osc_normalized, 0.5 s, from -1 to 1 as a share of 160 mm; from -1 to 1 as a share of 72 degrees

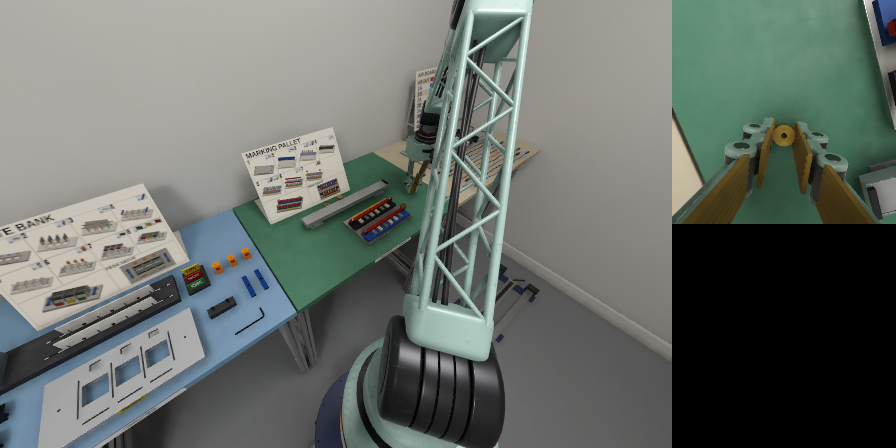R 564 -663 43, 0 0 -100, 42 91 0, 23. Camera 46 162 717, 56 -41 -72, -59 -81 0

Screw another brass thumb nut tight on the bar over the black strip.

[0.046, 0.484, 0.323, -0.001, -0.001, 0.228, 0.83]
